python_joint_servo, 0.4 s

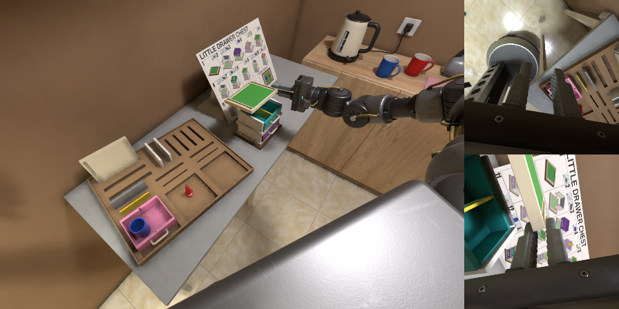R joints 73 71 -114 87 32 15 -3, 635 -443 193, 84 53 -13, 14 2 99, 12. L joints 151 52 -134 125 -77 32 -147, 399 384 348, 0 0 -100, 87 -50 0, 26. Torso joints 824. Base. Camera 118 -32 642, 55 -26 -79, -42 -91 0
right.servo_j([1.275, 1.232, -1.989, 1.526, 0.551, 0.267, -0.050])
right.gripper.move(0.012)
left.servo_j([2.633, 0.907, -2.338, 2.185, -1.350, 0.559, -2.566])
left.gripper.move(0.026)
torso.move(0.824)
base.move(0.000, 0.000, 0.000)

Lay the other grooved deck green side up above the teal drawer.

right.servo_j([1.009, 1.113, -1.900, 1.129, 0.922, 0.490, 0.116])
right.gripper.move(0.008)
left.servo_j([2.636, 0.906, -2.339, 2.183, -1.352, 0.562, -2.570])
torso.move(0.823)
